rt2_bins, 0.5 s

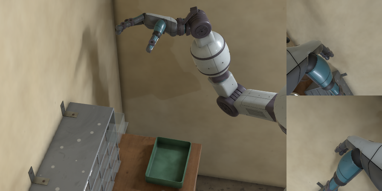R 749 -316 439, 51 85 -13, 86 -49 16, 119, tips 21 -14 152, 30 130 154, 6 130 155. L 659 422 465, 63 -76 -17, -72 -65 23, 119, tips 21 13 152, 30 -130 154, 6 -130 154. Camera 401 995 1446, 17 -70 -69, -98 -21 -3

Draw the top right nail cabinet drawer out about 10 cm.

0 120 148 124 103 127 126 24 128 138 131 128 122 130 128 124 128 128 128 128 128 128 128 0 128 128 128 128 128 128 128 128 128
